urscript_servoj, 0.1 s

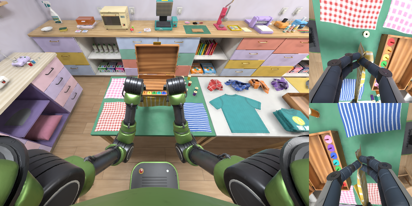R joints -20 17 127 -16 -100 -166, 532 -97 972, 10 0 -99, -99 5 -10, 0, tips 0 -7 145, 12 5 146, -12 5 147. L joints -20 18 126 -15 -100 -167, 533 90 973, 10 0 -99, 99 2 10, 0, tips 0 5 146, 12 -8 147, -12 -7 147. Torso joints 538. Base. Head 0 55. Camera 106 0 1533, 57 0 -82, 0 -100 0
servoj([-0.3421, 0.2991, 2.2162, -0.2789, -1.7439, -2.9018]) # right
rq_move(255) # right
set_thumb([0.000, -0.007, 0.145]) # right
set_index([0.012, 0.005, 0.146]) # right
set_middle([-0.012, 0.005, 0.147]) # right
servoj([-0.3519, 0.3059, 2.2078, -0.2655, -1.7417, -2.9183]) # left
rq_move(255) # left
set_thumb([0.000, 0.005, 0.146]) # left
set_index([0.012, -0.008, 0.147]) # left
set_middle([-0.012, -0.007, 0.147]) # left
set_torso([0.538])
set_base([0.000, 0.000, 0.0000])
set_head([-0.0017, 0.9615])

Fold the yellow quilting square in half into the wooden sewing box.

servoj([-0.3270, 0.3425, 2.1909, -0.2720, -1.7427, -2.9153]) # right
set_thumb([0.000, 0.025, 0.122]) # right
set_index([0.012, -0.021, 0.131]) # right
set_middle([-0.012, -0.023, 0.131]) # right
servoj([-0.3415, 0.3471, 2.1850, -0.2716, -1.7416, -2.9245]) # left
set_thumb([0.000, -0.030, 0.121]) # left
set_index([0.012, 0.019, 0.131]) # left
set_middle([-0.012, 0.020, 0.132]) # left
set_base([0.000, 0.000, -0.0004])
set_head([-0.0025, 0.9602])
